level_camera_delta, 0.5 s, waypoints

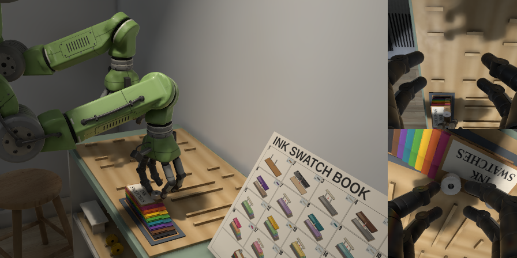R -51 553 960, 5 100 6, -80 0 60, 28, tips 18 -22 147, 18 22 147, -18 21 147, -18 -21 147. L -179 465 1181, 0 100 0, 88 0 48, 69, tips 18 42 147, 18 -42 147, -18 -42 147, -18 42 147. Base. Camera 1368, 2 38 93, 100 -5 0

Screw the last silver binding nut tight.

R478500500500365500501t500500501i500500499m500500500r500500500 L500500500500500500501t500500500m500499500r500500500 B500500500
